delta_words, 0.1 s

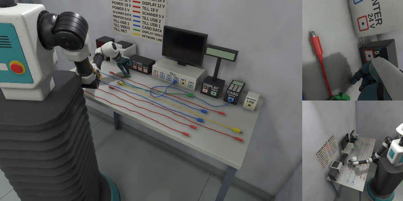R -139 675 1227, 44 87 -23, 18 17 97, 20, tips 15 23 124, 15 73 126, 6 43 74, -10 40 66, -22 39 60. Base. Camera 695, 2 59 81, 100 -3 0

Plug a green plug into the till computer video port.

R right 1 down 3 away 5 tipaway 0 close 1t501501500i500500499m500500500r500501499l500500500 B500500500
